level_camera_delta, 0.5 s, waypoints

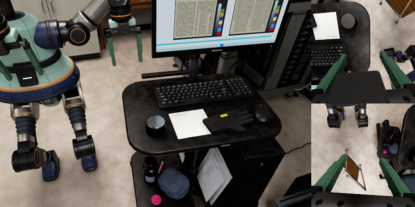R -385 394 599, 7 98 18, 98 -10 16, 80. L -94 421 727, 7 99 -13, -97 4 -25, 80. Camera 1409, 1 65 76, 100 -1 0

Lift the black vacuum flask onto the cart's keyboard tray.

R542561533551533484500 L438616462465522502500
